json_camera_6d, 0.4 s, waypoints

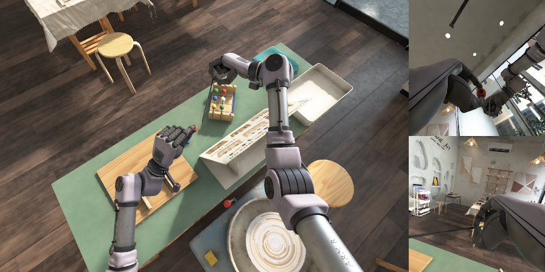R 28 -204 686, -67 30 68, -52 -85 -13, 0, tips 14 39 108, 21 50 109, 5 44 69, -11 40 61, -27 39 55. L -41 -20 590, 64 -69 34, 0 44 90, 9, tips 15 -28 124, 22 -60 125, 5 -44 66, -12 -42 59, -27 -39 54. Base. Head 0 65. Camera 857, 0 -43 -90
{"right": {"position": [0.028, -0.204, 0.686], "rotation": [-0.539, 0.438, -0.719, -0.516, -0.847, -0.129], "gripper": 0.000, "thumb": [0.014, 0.039, 0.108], "index": [0.021, 0.050, 0.109], "middle": [0.005, 0.044, 0.069], "ring": [-0.011, 0.040, 0.061], "little": [-0.027, 0.039, 0.055]}, "left": {"position": [-0.041, -0.020, 0.590], "rotation": [0.770, 0.574, -0.278, -0.002, 0.438, 0.899], "gripper": 0.009, "thumb": [0.015, -0.028, 0.124], "index": [0.022, -0.060, 0.125], "middle": [0.005, -0.044, 0.066], "ring": [-0.012, -0.042, 0.059], "little": [-0.027, -0.039, 0.054]}, "base": [0.000, 0.000, 0.000], "head": [0.000, 1.128]}

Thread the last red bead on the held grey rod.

{"right": {"position": [0.028, -0.204, 0.686], "rotation": [-0.539, 0.438, -0.720, -0.516, -0.847, -0.128], "gripper": 0.000, "thumb": [0.017, 0.043, 0.106], "index": [0.021, 0.046, 0.107], "middle": [0.005, 0.044, 0.069], "ring": [-0.012, 0.041, 0.060], "little": [-0.028, 0.039, 0.054]}, "left": {"position": [-0.017, -0.030, 0.597], "rotation": [0.770, 0.576, -0.273, -0.002, 0.431, 0.903], "gripper": 0.000, "thumb": [0.016, -0.033, 0.123], "index": [0.022, -0.054, 0.124], "middle": [0.005, -0.044, 0.066], "ring": [-0.012, -0.042, 0.059], "little": [-0.028, -0.039, 0.054]}, "base": [0.000, 0.000, 0.000], "head": [0.001, 1.128]}
